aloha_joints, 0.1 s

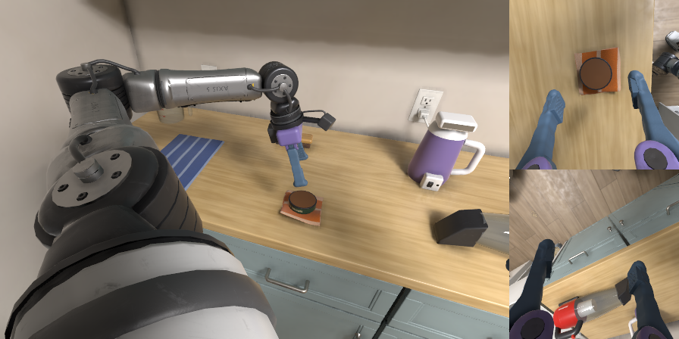R joints 98 2 -83 83 -83 98 -98, 442 56 1106, 0 0 -100, 0 100 0, 100. L joints 103 98 -104 112 -85 73 -22, 392 492 1008, 26 -18 -95, -57 -82 0, 88. Torso joints 281. Camera 77 78 1385, 34 72 -60, 90 -43 0
[1.801, 1.715, -1.814, 1.961, -1.490, 1.273, -0.376, 0.88, 1.707, 0.041, -1.443, 1.452, -1.449, 1.718, -1.713, 1.00, 0.281]

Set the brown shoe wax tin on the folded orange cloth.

[1.827, 1.715, -1.814, 1.956, -1.481, 1.301, -0.378, 0.88, 1.706, 0.041, -1.444, 1.451, -1.451, 1.717, -1.713, 1.00, 0.282]
